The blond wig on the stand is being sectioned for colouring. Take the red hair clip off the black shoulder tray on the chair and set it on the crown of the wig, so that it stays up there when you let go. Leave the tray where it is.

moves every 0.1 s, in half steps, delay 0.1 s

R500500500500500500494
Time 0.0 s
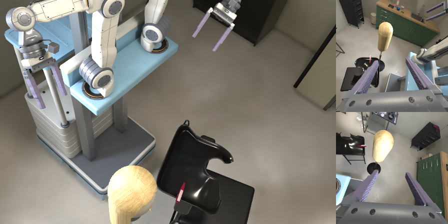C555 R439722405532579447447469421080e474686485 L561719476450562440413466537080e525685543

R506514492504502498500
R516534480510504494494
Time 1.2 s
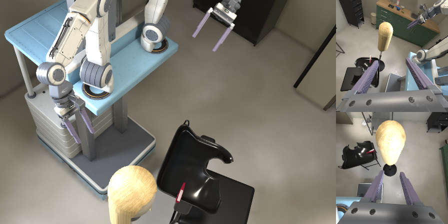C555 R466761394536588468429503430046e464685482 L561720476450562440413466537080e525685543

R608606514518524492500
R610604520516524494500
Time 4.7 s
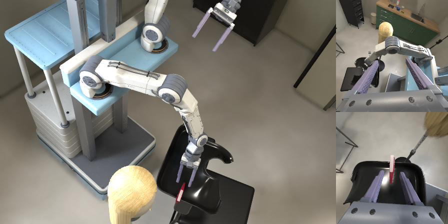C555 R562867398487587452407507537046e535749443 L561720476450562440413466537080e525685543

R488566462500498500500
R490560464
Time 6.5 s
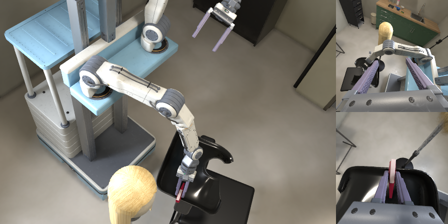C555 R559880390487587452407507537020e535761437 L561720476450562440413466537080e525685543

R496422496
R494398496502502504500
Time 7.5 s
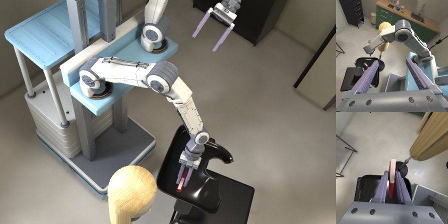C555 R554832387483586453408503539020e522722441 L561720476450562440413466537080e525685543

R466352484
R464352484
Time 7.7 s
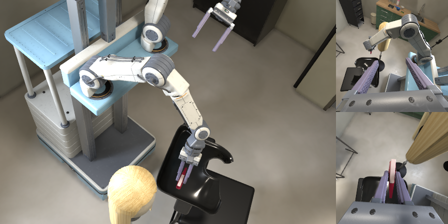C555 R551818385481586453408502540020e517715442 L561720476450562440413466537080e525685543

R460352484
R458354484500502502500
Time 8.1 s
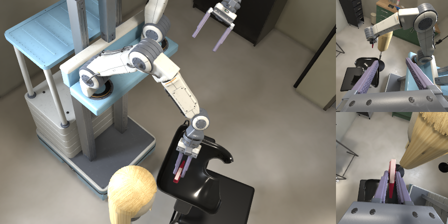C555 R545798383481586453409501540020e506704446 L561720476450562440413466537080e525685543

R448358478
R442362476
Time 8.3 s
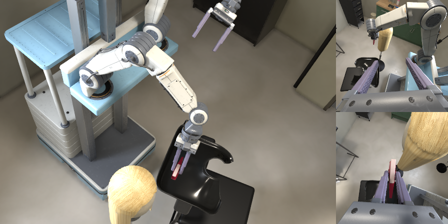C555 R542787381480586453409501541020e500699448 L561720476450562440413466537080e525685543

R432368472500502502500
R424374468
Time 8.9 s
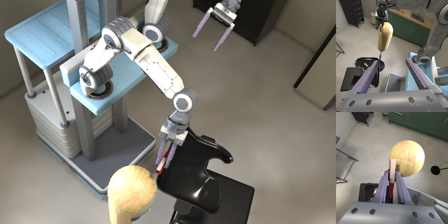C555 R522761372479586454409501542020e484691452 L561720476450562440413466537080e525685543

R390476438
R402502442504504500500
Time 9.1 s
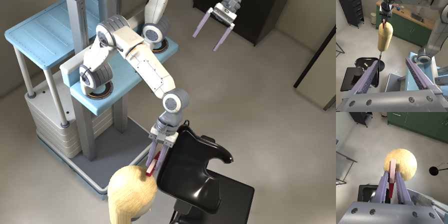C555 R514757367479587455410501543020e480690452 L561720476450562440413466537080e525685543

R424524452504502500500
R444530464
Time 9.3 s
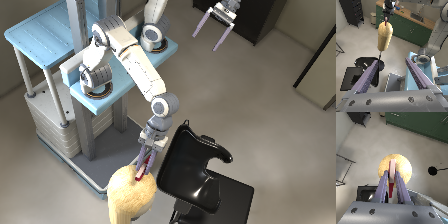C555 R507759363479587456410500543020e478690450 L561720476450562440413466537080e525685543

R466526478502500500500
hold
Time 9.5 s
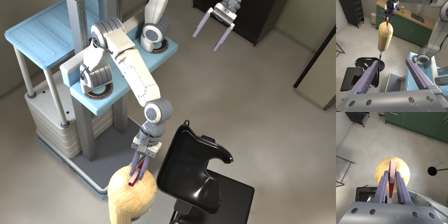C555 R503761361479587456410500543020e478690449 L561720476450562440413466537080e525685543

hold
hold
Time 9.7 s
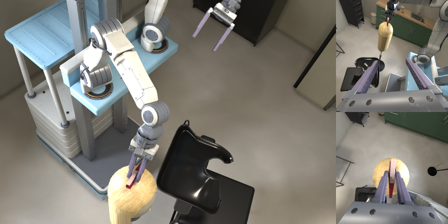C555 R503762360479588456410500543020e478690449 L561720476450562440413466537080e525685543

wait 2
R500504500
R500510500
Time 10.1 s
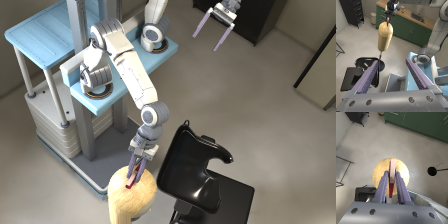C555 R503762360479588457410500543020e478690449 L561720476450562440413466537080e525685543

R500514500
R500516498
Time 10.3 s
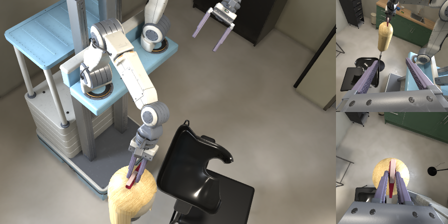C555 R503763360479588457410500543020e478690448 L561720476450562440413466537080e525685543

R498514498
R498514498
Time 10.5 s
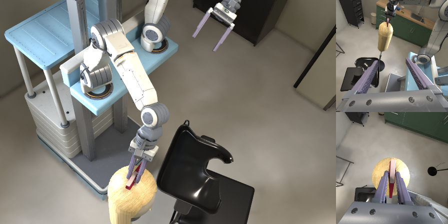C555 R503764360479588457410500543020e478691448 L561720476450562440413466537080e525685543

R498514500
R500516500
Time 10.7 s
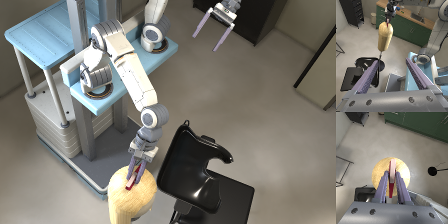C555 R502765360479588457410500543020e478691448 L561720476450562440413466537080e525685543

R500514500
R500512500
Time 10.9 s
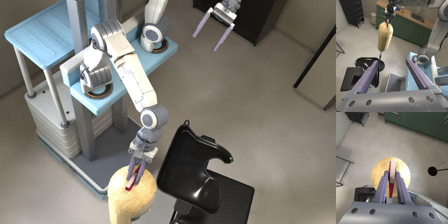C555 R502766360479588456410500543020e478691448 L561720476450562440413466537080e525685543

R500500500
hold
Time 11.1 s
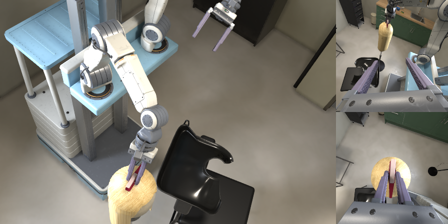C555 R502766360479587456410500543020e478691448 L561720476450562440413466537080e525685543

hold
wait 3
R500500500500500500526
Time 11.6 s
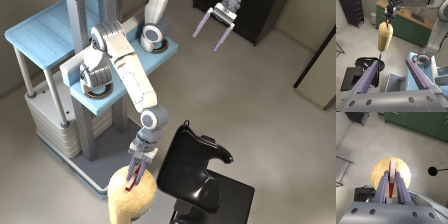C555 R502766360479588457410500543020e478691448 L561720476450562440413466537080e525685543

hold
hold
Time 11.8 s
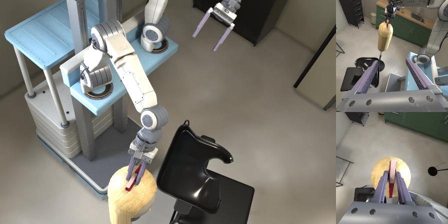C555 R502766360479588457410500543046e478691448 L561720476450562440413466537080e525685543

hold
R500498502
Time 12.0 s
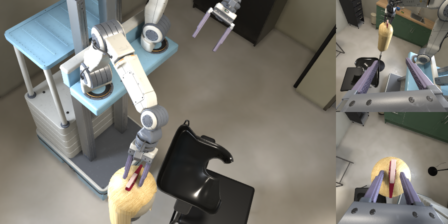C555 R502766360479588457410500543046e478691448 L561720476450562440413466537080e525685543

R504486508
R506470514
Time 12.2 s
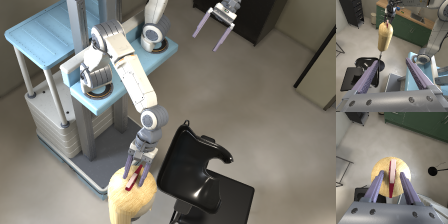C555 R502766360479588457410500543046e478691448 L561720476450562440413466537080e525685543

R512450522
R514434530
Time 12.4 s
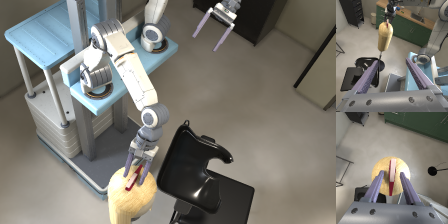C555 R503763362479587456410500543046e478690449 L561720476450562440413466537080e525685543

R518418536
R518404540
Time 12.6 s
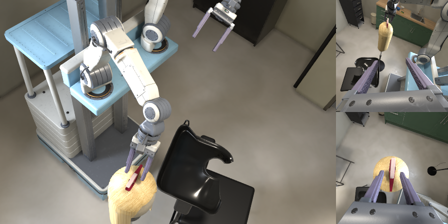C555 R504757364479587456410500543046e477689452 L561720476450562440413466537080e525685543

R518402540
R516406536
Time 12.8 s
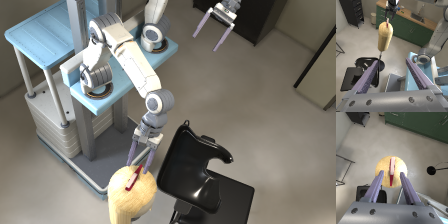C555 R506749367479587456410500543046e476688454 L561720476450562440413466537080e525685543

R514420532
R512434526
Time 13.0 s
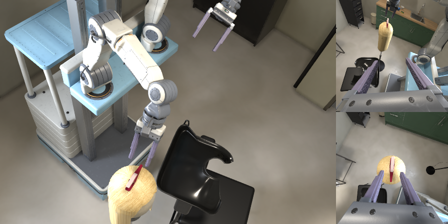C555 R507743370479587456410500543046e476688456 L561720476450562440413466537080e525685543

R508456518
hold
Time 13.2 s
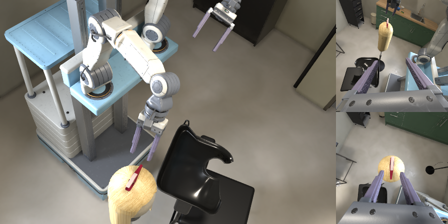C555 R508738372479587456410500543046e476688457 L561720476450562440413466537080e525685543

hold
hold
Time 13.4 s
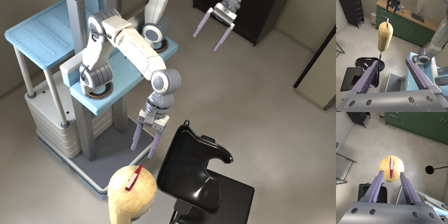C555 R508737372479587456410500543046e476688457 L561720476450562440413466537080e525685543

hold
hold
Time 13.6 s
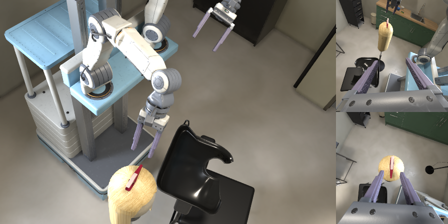C555 R508737372479587456410500543046e476688457 L561720476450562440413466537080e525685543

hold
hold
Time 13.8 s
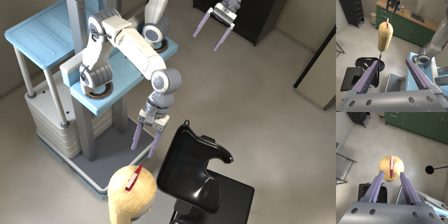C555 R508737372479587456410500543046e476688457 L561720476450562440413466537080e525685543

hold
hold
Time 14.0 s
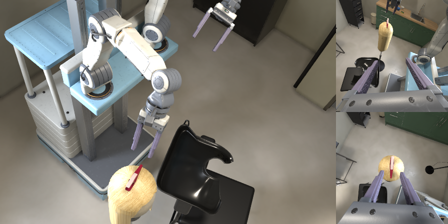C555 R508737372479587456410500543046e476688457 L561720476450562440413466537080e525685543

hold
hold
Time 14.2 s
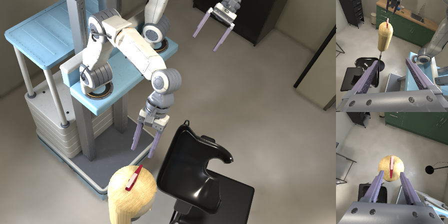C555 R508737372479587456410500543046e476688457 L561720476450562440413466537080e525685543

done
